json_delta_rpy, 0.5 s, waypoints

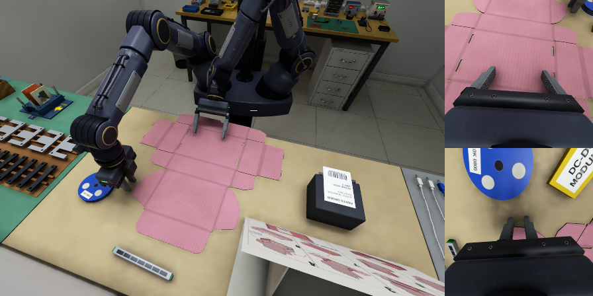R 641 -308 15, 0 0 -100, -100 1 0, 22. L 390 -108 18, 75 -7 -65, -10 -100 0, 100. Base. Camera 906 7 554, -64 -8 -76, -14 99 2

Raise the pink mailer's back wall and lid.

{"right": {"position": {"x": 1.7, "y": 8.5, "z": -2.9}, "rotation": {"roll": 0.1, "pitch": -1.7, "yaw": 0.0}}, "left": {"position": {"x": 0.1, "y": 1.4, "z": -12.3}, "rotation": {"roll": 0.3, "pitch": 1.1, "yaw": -0.1}}}
